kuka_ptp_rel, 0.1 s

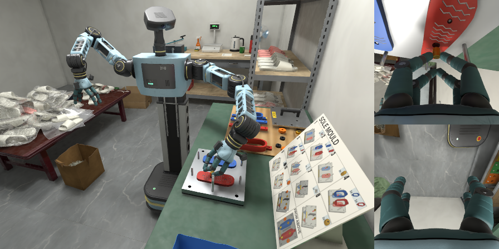R joints 25 132 -22 135 -56 71 112, 302 -360 197, 0 0 -100, 0 100 0, 112, tips 19 -66 131, 19 66 131, -19 66 131, -19 -66 131. L joints 82 54 -91 52 -54 74 7, 589 362 76, 17 -54 -82, 96 29 0, 10, tips 19 13 130, 19 -14 130, -19 -5 130, -19 6 130. Torso joints 683. Base. Camera 1185 431 603, -85 -22 -48, -23 97 -3

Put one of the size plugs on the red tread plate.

L: PTP_REL {A1 -0.37, A2 0.21, A3 0.23, A4 -0.04, A5 0.44, A6 -0.15, A7 -0.48}
L: GRIP(0.0)
